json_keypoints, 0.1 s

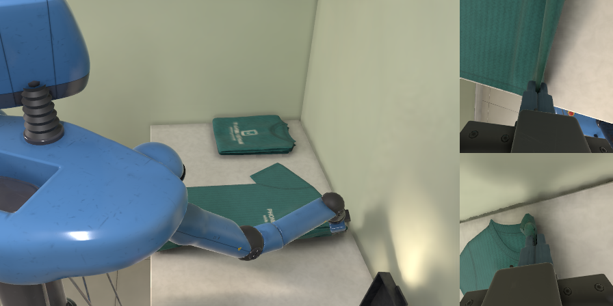R 642 -623 866, 51 -15 -85, -82 -39 -42, 5. L 387 -79 867, 33 -6 -94, -86 -42 -28, 5. Base. Camera -658 -600 2049, 78 23 -58, 31 -95 4
{"right": {"points": [581.1, -604.2, 967.6, 652.1, -618.0, 871.0, 632.0, -627.6, 860.8]}, "left": {"points": [347.4, -71.4, 979.4, 376.6, -84.3, 863.1, 398.2, -73.9, 870.1]}, "base": [0.0, 0.0, 0.000]}

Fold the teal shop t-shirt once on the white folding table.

{"right": {"points": [569.8, -609.8, 958.0, 638.4, -624.6, 860.0, 620.3, -633.3, 851.1]}, "left": {"points": [338.6, -76.9, 969.5, 362.9, -90.8, 852.0, 386.0, -79.6, 858.4]}, "base": [-0.1, -0.1, 0.000]}
